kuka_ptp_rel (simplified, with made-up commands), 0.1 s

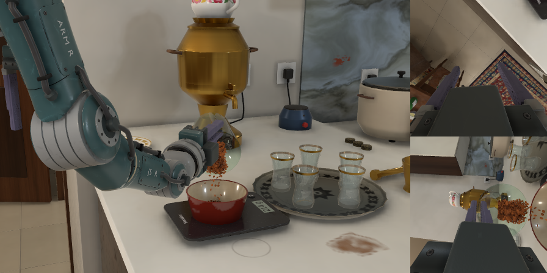R joints 1 14 -8 64 15 32 94, 465 -251 188, 99 3 10, 10 5 -99, 8. L joints 68 11 -85 110 70 -97 97, 241 -1 219, 0 0 -100, 0 -100 0, 80. Torso joints 846. Camera -350 -593 419, 88 40 -27, 41 -91 1

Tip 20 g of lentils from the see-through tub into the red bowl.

R: PTP_REL {A1 0.05, A2 0.01, A3 -0.03, A4 -0.09, A5 0.00, A6 0.04, A7 0.02}
R: GRIP(0.3)
